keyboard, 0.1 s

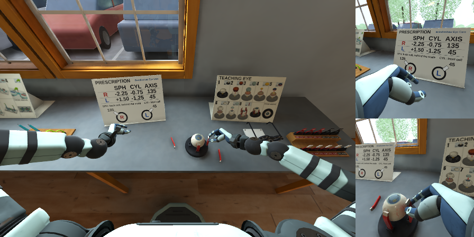R 170 538 333, -77 64 2, 4 2 100, 4, tips 13 27 104, 13 50 105, 6 38 54, -8 35 48. L -264 499 363, 51 68 52, 71 0 -71, 12, tips 13 -22 105, 12 -57 105, 5 -36 62, -8 -34 55. Base. Head 0 49. Camera 648, 0 75 66, 100 0 0

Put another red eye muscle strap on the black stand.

R> a3 f2 w2 x4 L> x1
